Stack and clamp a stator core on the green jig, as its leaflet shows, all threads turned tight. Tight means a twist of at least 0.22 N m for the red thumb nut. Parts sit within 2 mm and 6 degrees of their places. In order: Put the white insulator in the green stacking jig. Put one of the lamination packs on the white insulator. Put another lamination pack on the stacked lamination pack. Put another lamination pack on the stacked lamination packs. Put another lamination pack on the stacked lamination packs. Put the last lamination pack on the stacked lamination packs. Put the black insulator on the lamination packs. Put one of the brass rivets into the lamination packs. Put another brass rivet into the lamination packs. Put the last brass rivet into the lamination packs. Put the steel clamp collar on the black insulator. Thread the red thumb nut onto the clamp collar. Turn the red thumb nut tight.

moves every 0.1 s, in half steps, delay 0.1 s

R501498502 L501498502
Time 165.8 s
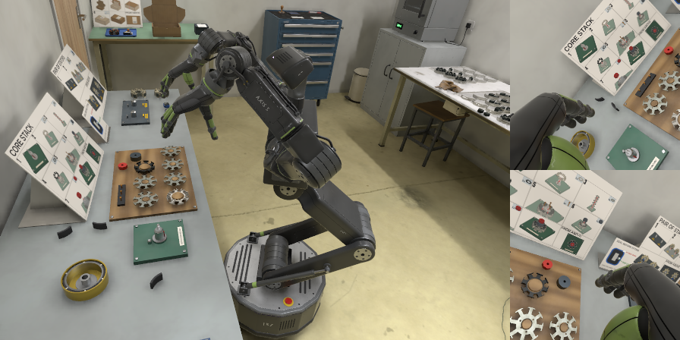C534 R444622537501600500401501512096t515488623i521606624m504606625r487607622l472604602e491593605 L467607443501600500599499488096t515512623i521394624m504394625r487393622l472396602e544606415

B500502503
B500506511
R500500500 B499512522
B498519533
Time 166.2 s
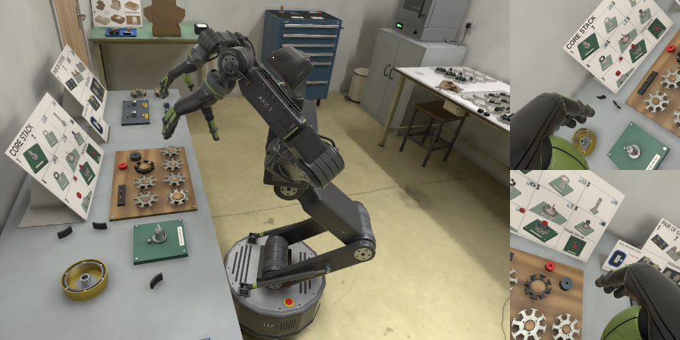C534 R444622531501600500400501509096t515488623i521606624m504606625r487607622l472604602e488593600 L470607439501600499600499491096t515512623i521394624m504394625r487393622l472396602e548606412

B497525543
B497530553
B496534561
B495538567
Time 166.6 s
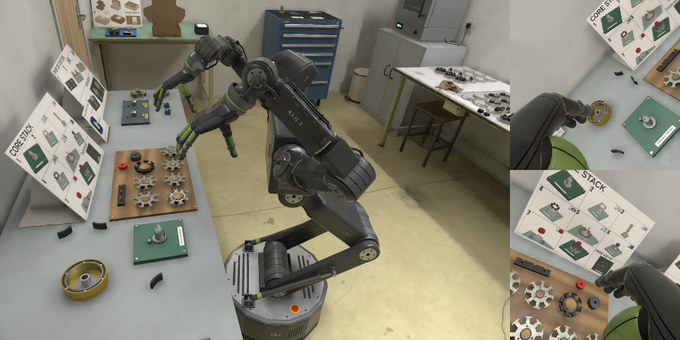C534 R446623497501600500400501491096t515488623i521606624m504606625r487607622l472604602e479593578 L489607410501600500600499509096t515512623i521394624m504394625r487393622l472396602e567606401

B494541572
B494543576
B494544579
B494544579
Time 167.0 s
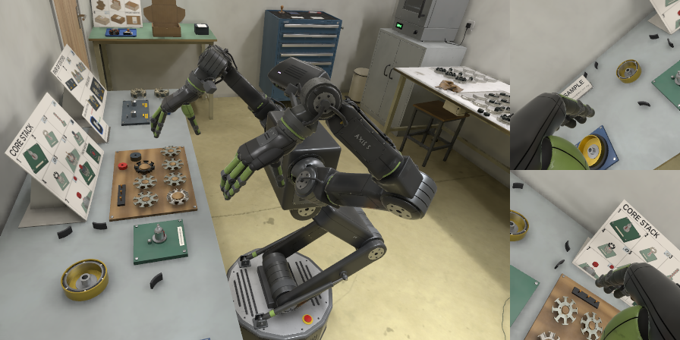C534 R459623455501600501405501468096t515488623i521606624m504606625r487607622l472604602e472593542 L521607381501600500595499532096t515512623i521394624m504394625r487393622l472396602e598606389

B494544577
B494543575
B495540571
B496536564
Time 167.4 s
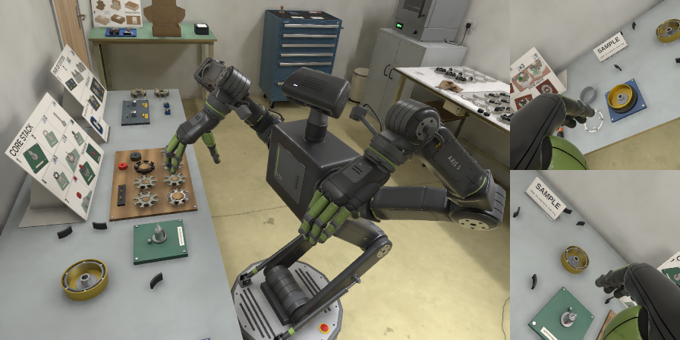C534 R478623422501600501413501450096t515488623i521606624m504606625r487607622l472604602e474593506 L552607362501600500587499549096t515512623i521394624m504394625r487393622l472396602e630606385

B496532558
B496527549
B497522539
B499517529
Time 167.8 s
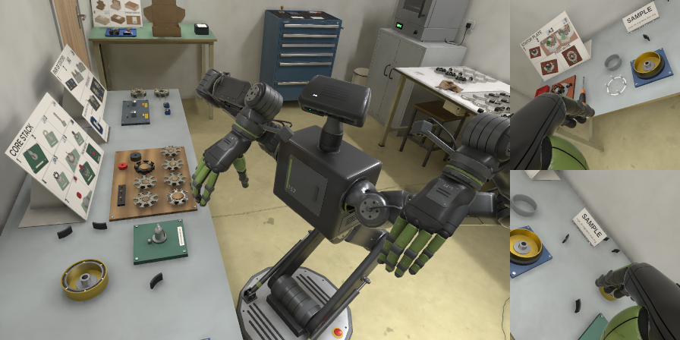C534 R497622399501600501423501437096t515488623i521606624m504606625r487607622l472604602e479593483 L581607352500600500578499563096t515512623i521394624m504394625r487393622l472396602e652605387

B500510518
B500504508
hold
hold
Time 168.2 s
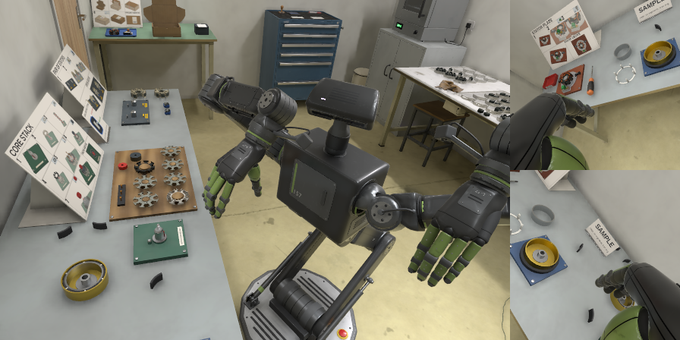C534 R500622396501600501424501435096t515488623i521606624m504606625r487607622l472604602e481593478 L584607351501600500576499565096t515512623i521394624m504394625r487393622l472396602e657605388

hold
L501500498
hold
hold
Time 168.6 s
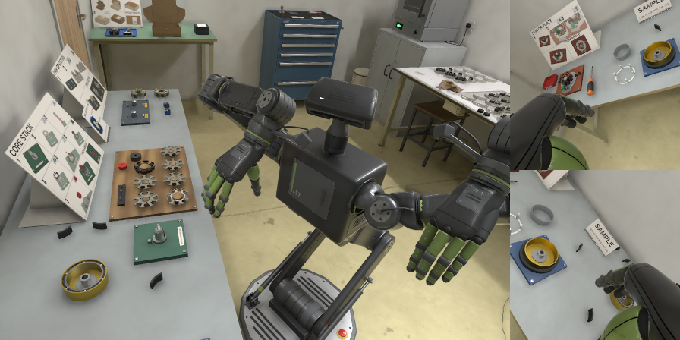C534 R500622396501600501424501435096t515488623i521606624m504606625r487607622l472604602e481593477 L585607350501600500576499565096t515512623i521394624m504394625r487393622l472396602e657606388

hold
hold
R498490501e501490498 L498490501e502494499
R500476500e501476498 L500474500e501478498
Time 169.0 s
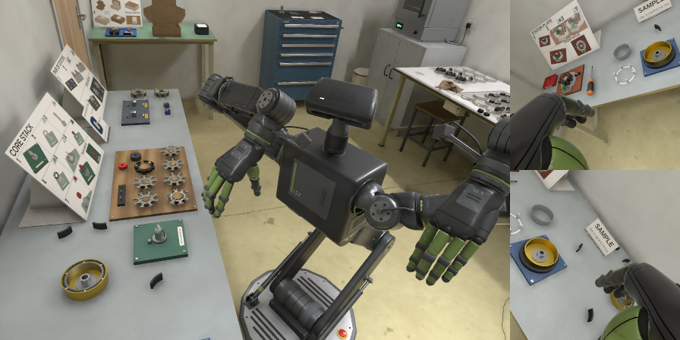C534 R500622396501600501424501435096t515488623i521606624m504606625r487607622l472604602e481592477 L584606350501600500576499565096t515512623i521394624m504394625r487393622l472396602e657605388

R501460502e501462498 L498460501e500464500
R499450502e504456499 L499448502e498454501
R497446503e506454498 L499444502e497452503
R497454503e504458499 L499452502e498458501
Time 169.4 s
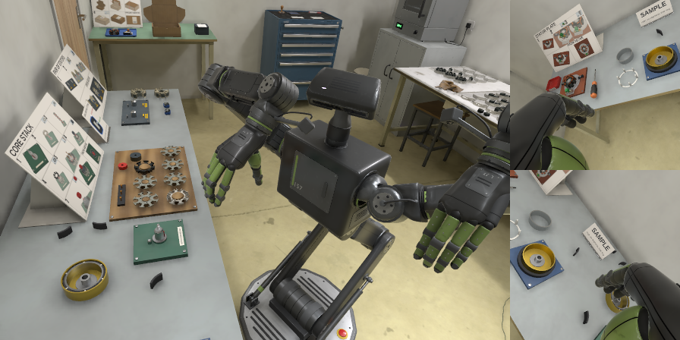C534 R500612396501600501424501435096t515488623i521606624m504606625r487607622l472604602e481583477 L585596350501600500576499565096t515512623i521394624m504394625r487393622l472396602e656595388

R498458501e501460498 L498460501e500462500
R498460501e501460498 L498460501e501462498
R498460501e501458498 L499460502e501462498
R499466502e498460499 L497464503e503466497
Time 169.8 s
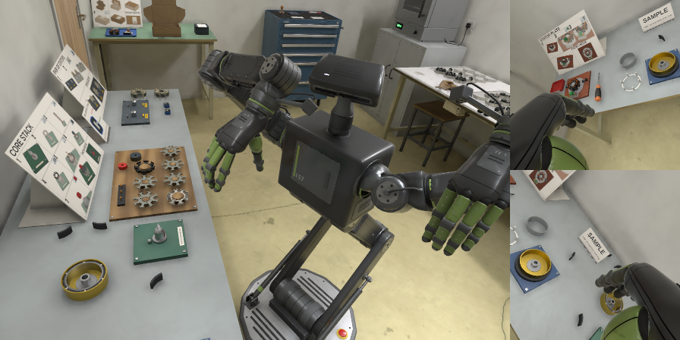C534 R500603396501600501424501435096t515488623i521606624m504606625r487607622l472604602e482574477 L585587350501600500576499565096t515512623i521394624m504394625r487393622l472396602e656586388

R499478502e496470499 L499476502e505476496
L499490502
hold
hold
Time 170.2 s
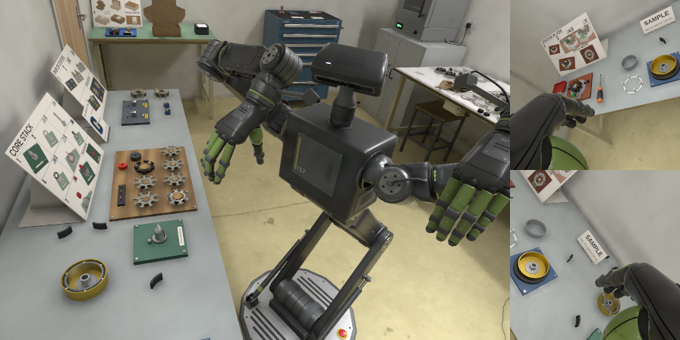C534 R500601396501600501424501435096t515488623i521606624m504606625r487607622l472604602e481570477 L584585350501600500576499565096t515512623i521394624m504394625r487393622l472396602e657583388

hold
hold
hold
R501500502499500496500
R504506501497500489500
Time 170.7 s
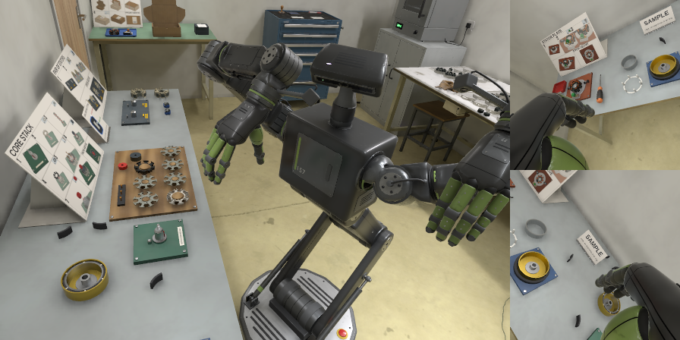C534 R500600396502600500424502435096t515488623i521606624m504606625r487607622l472604602e481571477 L584585350501600500576499565096t515512623i521394624m504394625r487393622l472396602e657583388

R510512499494500479500e483512507
R514516498491502469500e478516511
R518518497487504458500e471522515
R525518499486506448500e463528517
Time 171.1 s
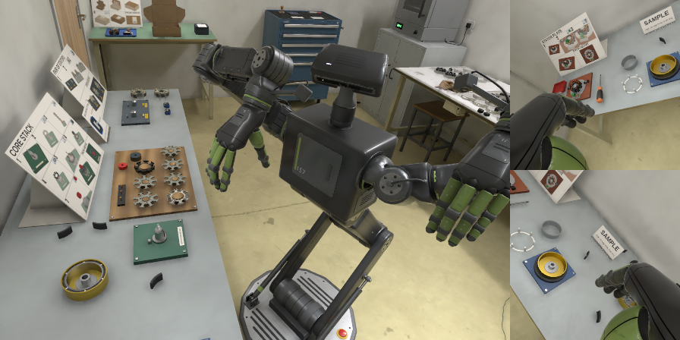C534 R505604395529596492425517436096t515488623i521606624m504606625r487607622l472604602e476574480 L584585350501600500576499565096t515512623i521394624m504394625r487393622l472396602e657583388

R529512500486508439500e458534521
R532506501485512429500e456542526
R533496505487516420500e453550531
R529482508490520411500e453554537
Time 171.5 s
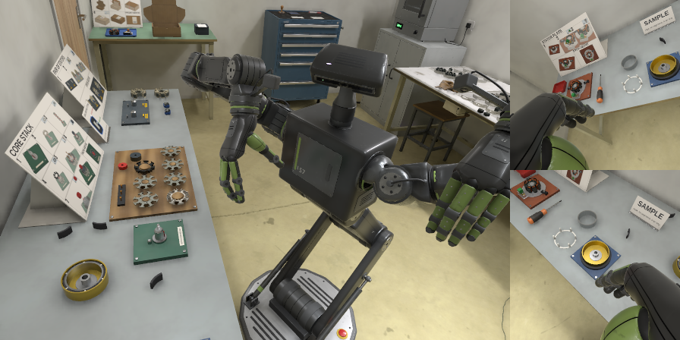C534 R513605394567572481434545439096t515488623i521606624m504606625r487607622l472604602e466583486 L584585350501600500576499565096t515512623i521394624m504394625r487393622l472396602e657583388

R520466513491526400500e452560542
R506452515495530393500e453566552
R489440518502534387500e458568556
R466432519508536379500e464572561
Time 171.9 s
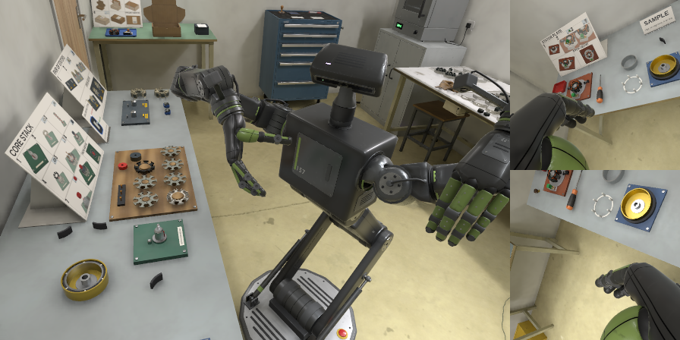C534 R516592396591505460473582449096t515488623i521606624m504606625r487607622l472604602e456597496 L584585350501600500576499565096t515512623i521394624m504394625r487393622l472396602e657583388

R439428520510536374500e469574565
R409432525515536368500e478570571
R384444531518536365500e485570575
R364466534519534363500e492568579
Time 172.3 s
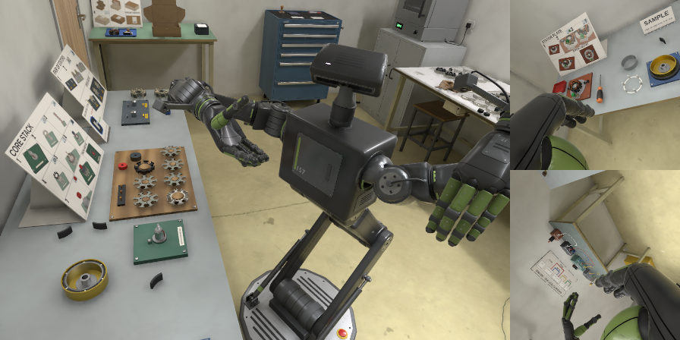C534 R496576400545439435544579456096t515488623i521606624m504606625r487607622l472604602e451612512 L584585350501600500576499565096t515512623i521394624m504394625r487393622l472396602e657584388

R349492541521532360500e501564579
R342520549520532358500
R342548558518532359500
R352576565515532362500
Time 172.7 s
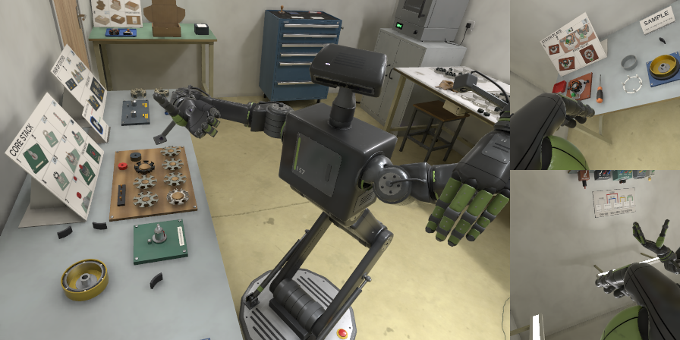C534 R460580409460449424584512447096t515488623i521606624m504606625r487607622l472604602e453623530 L584585350501600500576499565096t515512623i521394624m504394625r487393622l472396602e657584388

R367602573514534364500
R389620581512536371500
R412628589509540376500
R438632594507544383500
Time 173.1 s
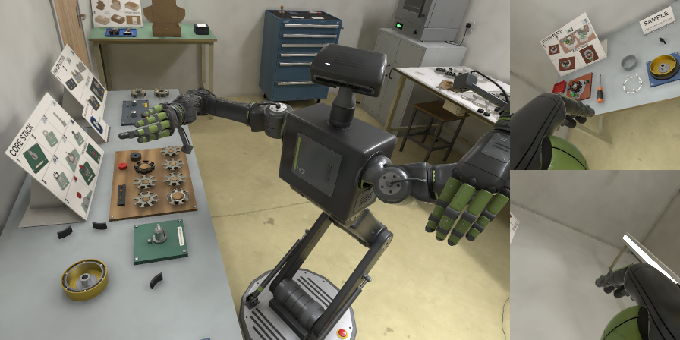C534 R432612430423528443536445425096t515488623i521606624m504606625r487607622l472604602e460630547 L584585351501600500576499565096t515512623i521394624m504394625r487393622l472396602e657584388

R462630597507546391500
R482626599506548400500
R500618598506550408500
R516604595508552421500
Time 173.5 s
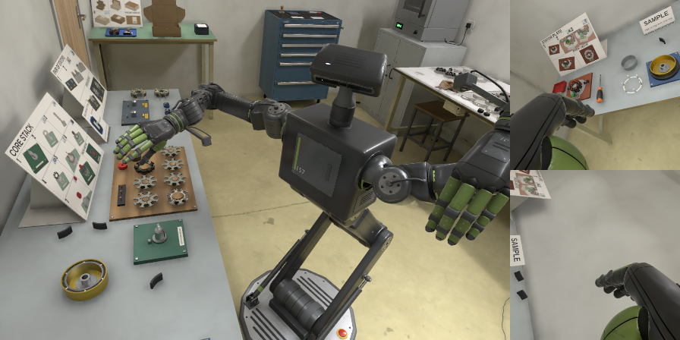C534 R430638449444576467473445421096t515488623i521606624m504606625r487607622l472604602e469627559 L584585351501600500576499565096t515512623i521394624m504394625r487393622l472396602e657584388

R527590590510550428500
R532576585511548438500
R536564577512544448500
R535552569511540459500
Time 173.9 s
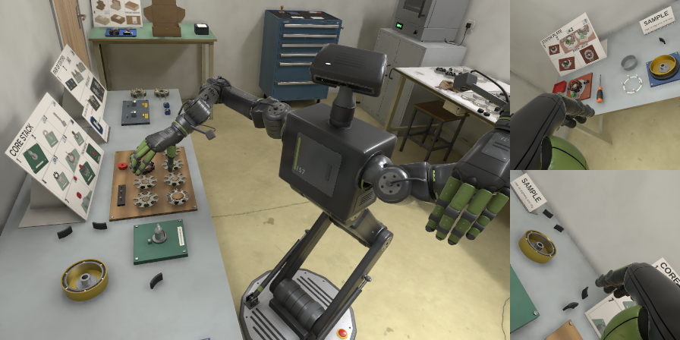C534 R438656469477597488426475437096t515488623i521606624m504606625r487607622l472604602e475624566 L584585351501600500576499565096t515512623i521394624m504394625r487393622l472396602e657584388

R533540561511536466500e519482515
R529530550510530472500e516482512
R524520537509522481500e512486507
R518516526507516488500
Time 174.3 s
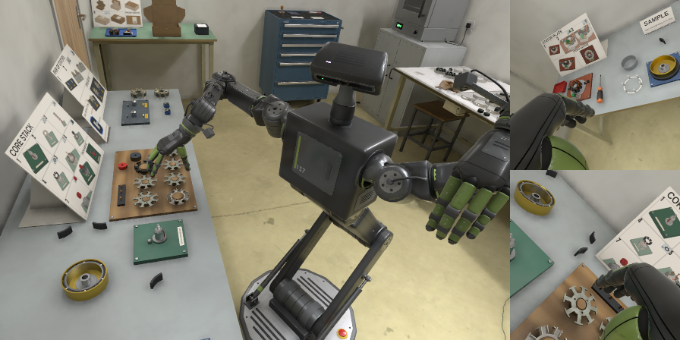C534 R446663481496600498411496456096t515488623i521606624m504606625r487607622l472604602e479620570 L584585351501600500576500565096t515512623i521394624m504394625r487393622l472396602e657583388

R509508516506510492500
R502500506
hold
R499500498
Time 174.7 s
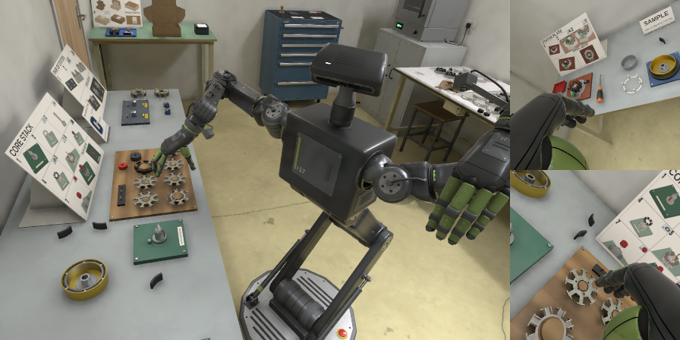C534 R448665483500600500409500460096t515488623i521606624m504606625r487607622l472604602e479620570 L584585351501600500576499565096t515512623i521394624m504394625r487393622l472396602e657583388

hold
Rt500503501i500497501m500496500r500496500l500498501
R505498490t500505501i500495501m500495500r500495500l500497502
R513498481498498501500m500495500r500495500
R511500482498496501500t500506500i500494500m500495500r500495500
R507502489t500505500m500495500r500495500l500497502
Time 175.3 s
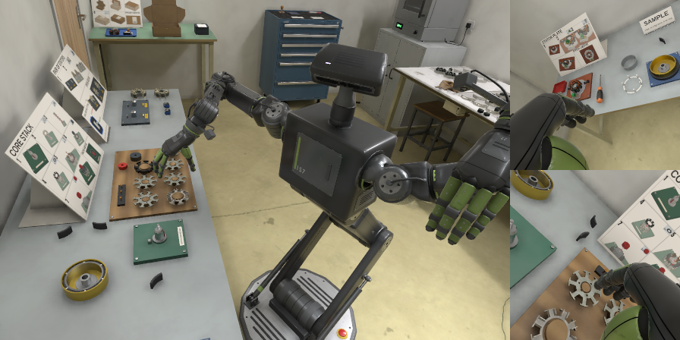C534 R450664481499600499409499459093t515493624i521600625m504601625r488602622l472602604e477622568 L584585351501600500576499565096t515512623i521394624m504394625r487393622l472396602e657583388

R503514495t500507501i500497500m500498500l500496502
R499532498t500501500m500498500l500499501
R498560501l500498501
R498586501
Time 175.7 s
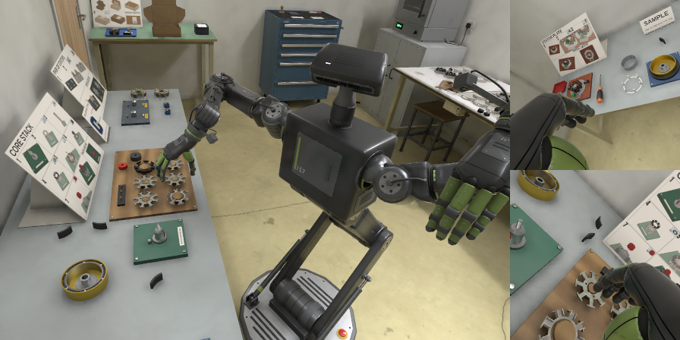C534 R450672480500600499409499458084t515498624i521597625m504597625r488597622l472599605e477622568 L584585351501600500576499565096t515512623i521394624m504394625r487393622l472396602e657583388

R500586500m500499500
R499570498
R499544498
R500522500
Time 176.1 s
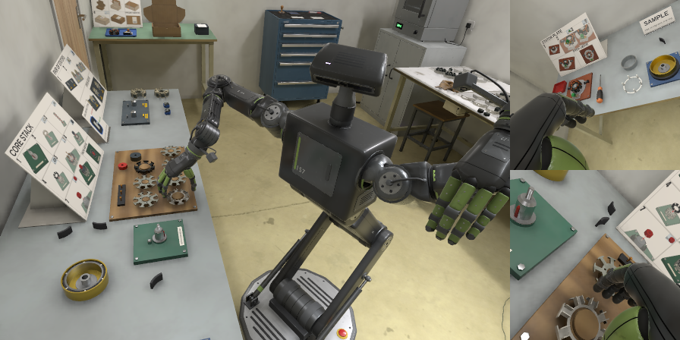C534 R450686480500600499409500458084t515497624i521597625m504597625r488597622l472597606e475625567 L584585351501600500576499565096t515512623i521394624m504394625r487393622l472396602e657583388

R498506501
hold
R499500498
hold
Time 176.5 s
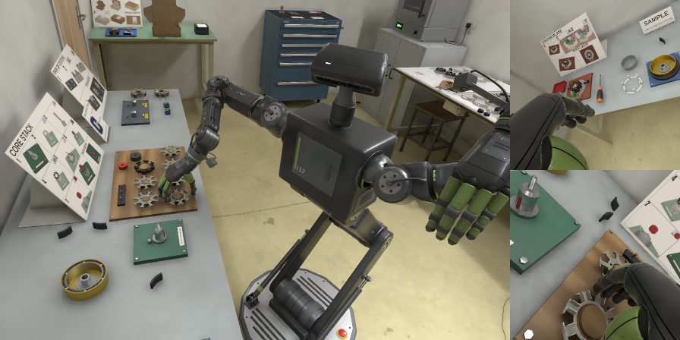C534 R450688480500600499409499458084t515497624i521597625m504597625r488597622l472597606e475625567 L584585351501600500576499565096t515512623i521394624m504394625r487393622l472396602e657583388

hold
hold
R500498500t500506500i500490500m500490500r500491500l500495502
Ri500489500m500489500r500489500
R500498500t500506500i500495500m500495500r500495500l500495502
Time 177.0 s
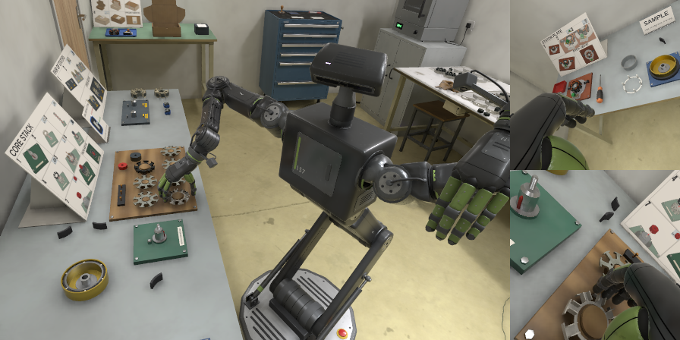C534 R450688480499600499409499458074t515501624i521590625m504591625r488590622l472592608e475625567 L584585351501600500576499565096t515512623i521394624m504394625r487393622l472396602e657583388

Rt500506500i500502500m500502500r500496500l500496501
Rt500502500i500499500m500499500r500496500l500496500
Rt500506501i500494501m500497500l500497500
Rt500510500i500490500m500493499l500500499
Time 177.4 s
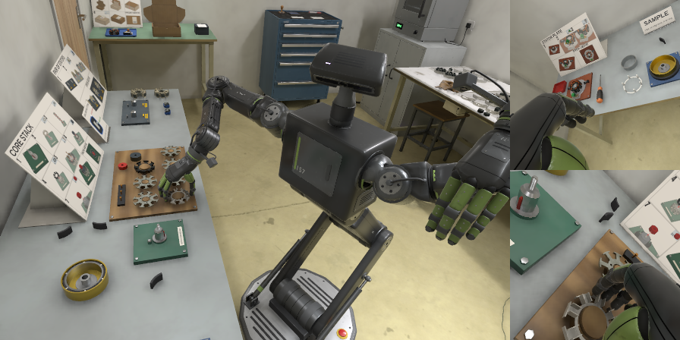C534 R450688480499600499409499458071t516505625i521590626m504592625r488586622l473583611e475625567 L584585351501600500576499565096t515512623i521394624m504394625r487393622l472396602e657583388

R500498500t500514500i500489500
R500492500m500494500r500498500l499503498
R500480500m500494500l499503498
R500458500t500515499m501490500r500497500l499501498
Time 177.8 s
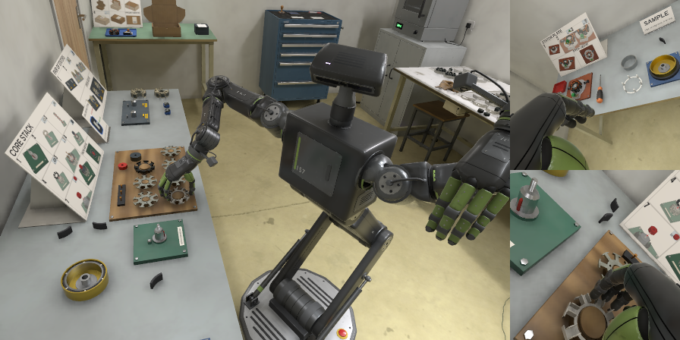C534 R450686480500600499409499458066t516507625i522584625m504591625r487585622l473583611e476624567 L584585351501600500576499565096t515512623i521394624m504394625r487393622l472396602e657583388

R499438496
R496434478500502500500
R495442456500504500500
R492456425499506498500
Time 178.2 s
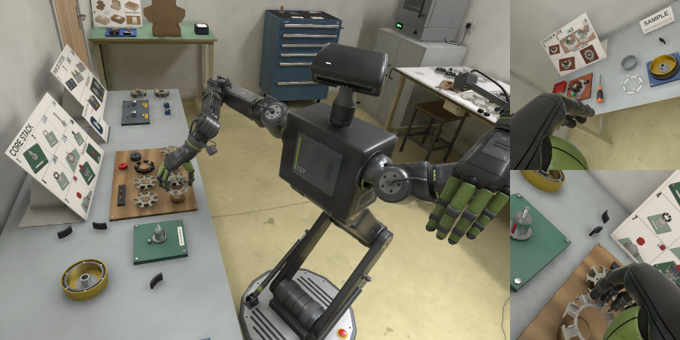C534 R450673476499600499409499459066t516507624i521584625m504591626r487585622l473583609e472627563 L585584351501600500576500565096t515512623i521394624m504394625r487393622l472396602e657583388

R487470400499510498500 L497500497
R485484379502512499500t498514499e420580342
R487494372502512501500e439554337
R489500378501510502500
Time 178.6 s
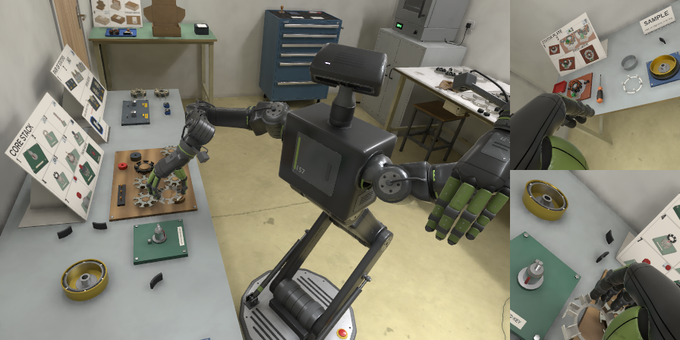C534 R447669452500600499406500467066t516507624i521584625m504591626r487585622l473584609e456643532 L584585350501600500576499565096t515512623i521394624m504394625r487393622l472396602e657583388

R491504394501510502500
R494514423501508502500
R495526449
R497542476498502501500
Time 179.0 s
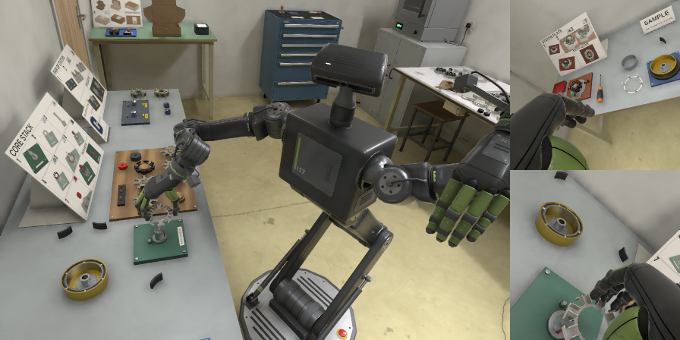C534 R445672433499600500404499472066t516506624i521584625m504591626r487585622l473584609e453648512 L584585350501600500576499565096t515512623i521394624m504394625r487393622l472396602e657583388

R498554492
R498554499
R499546502
R501530502
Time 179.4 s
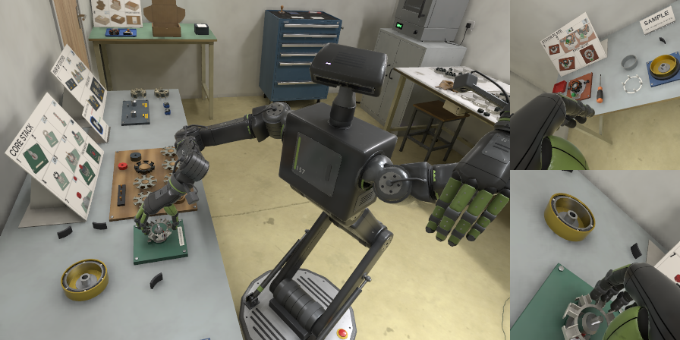C534 R445684432500600500404500473066t516506624i521584625m504591626r487585622l473584609e455653513 L584585350501600500576499565096t515512623i521394624m504394625r487393622l472396602e657583388

R501514502
hold
hold
Rt498513500i499497500m500491499r501497500
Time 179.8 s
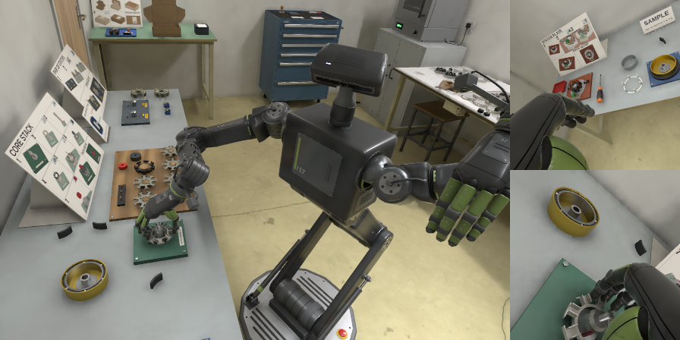C534 R445685432499600499404499473066t516506624i521584625m504591626r487585622l473584609e455654513 L584585350501600500576499565096t515512623i521394624m504394625r487393622l472396602e657583388

hold
hold
Rt499515499
R499500502492500502500i500496500
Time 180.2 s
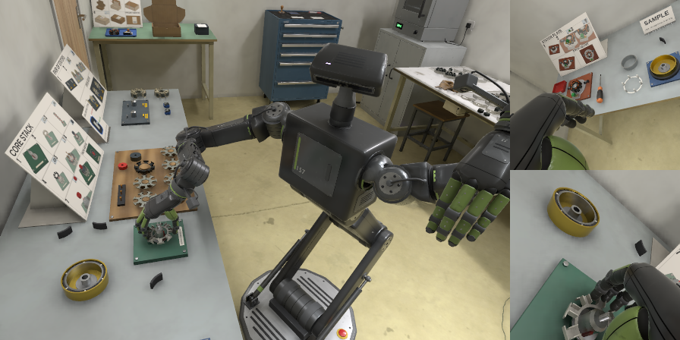C534 R445685432499600499404499472066t515506625i521584625m504591625r488584622l473584609e455654513 L584585350501600500576499565096t515512623i521394624m504394625r487393622l472396602e657583388

R499500502481500506500
R497502503478498504500i500495500l500498500
R499504502488498502500t499508500i500497500m500493500r499499500
R501506502496500501500t499506500i500498500m500494500
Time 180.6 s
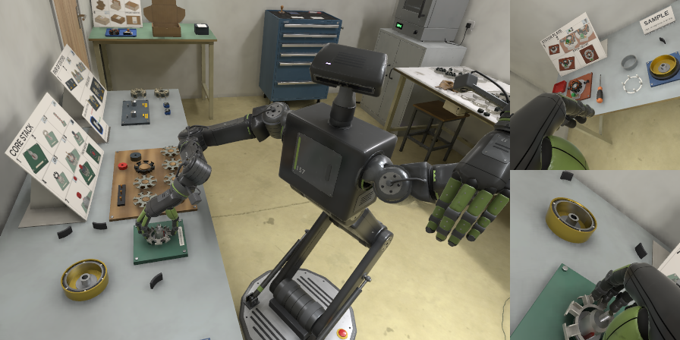C534 R445685432497599488404493472062t515509624i520583625m504590625r488582622l472582609e457655519 L584585350501600500576499565096t515512623i521394624m504394625r487393622l472396602e657583388

R502508499t499504500i501500500m500495500
R500510500t500504500
R498510501
R499508502t500505500
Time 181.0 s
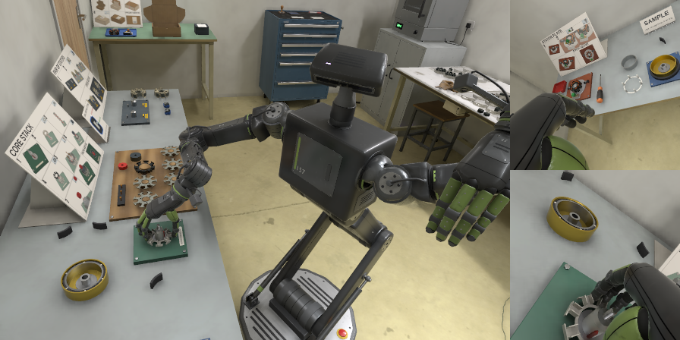C534 R445687432496599487404493472064t515507624i521583625m504589626r487582622l472582609e457656519 L584585350501600500576499565096t515512623i521394624m504394625r487393622l472396602e657583388

R499508502t500507500
Rt500508500i500499500m500495500
hold
hold
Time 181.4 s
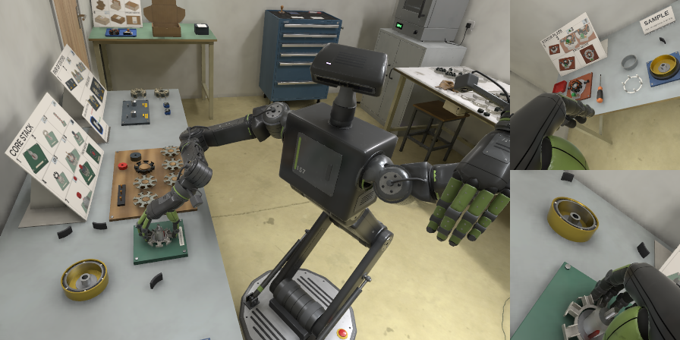C534 R445687432496599487404492472064t515507624i521583625m504589626r487582622l472582609e457656519 L585585350501600500576499565096t515512623i521394624m504394625r487393622l472396602e657583388

R499492502e496490499
R499480502
R496482501
Rt501505500
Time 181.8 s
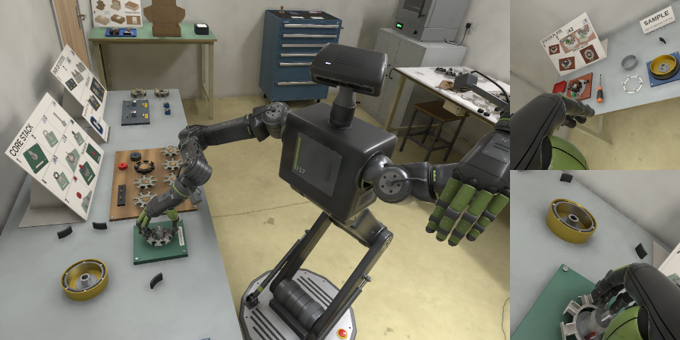C534 R445685432496599487404493472063t515508625i521583625m504589626r487582622l472582609e456654519 L584585350501600500576499565096t515512623i521394624m504394625r487393622l472396602e657583388

R501496502t501504500i499500500m500496499
Rt501503500
Rt500503500
Ri501499500
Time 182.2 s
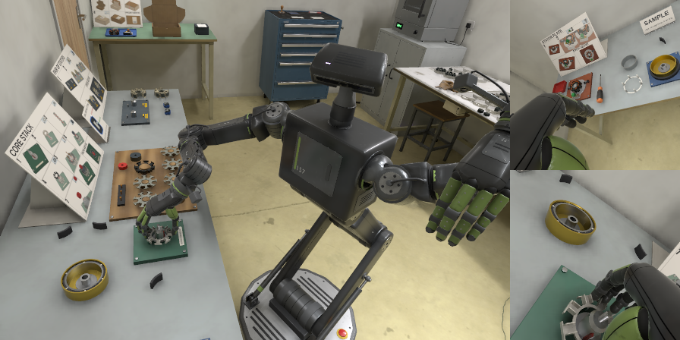C534 R445685432496599487404493472063t516508625i520583625m504588625r487582622l472582609e456654519 L584585350501600500576499565096t515512623i521394624m504394625r487393622l472396602e657583388

Rt499503500
hold
hold
R499498502
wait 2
